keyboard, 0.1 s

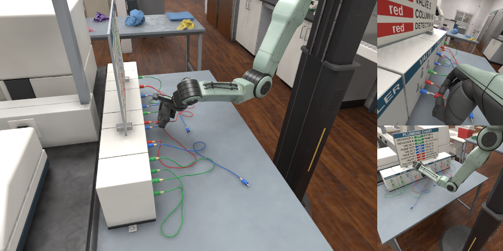R -114 607 857, -36 93 -5, -13 0 99, 0, tips 23 42 128, 24 68 131, 8 54 75, -14 52 67. Base. Camera 680, 0 58 81, 100 0 0

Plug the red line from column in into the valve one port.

> a2
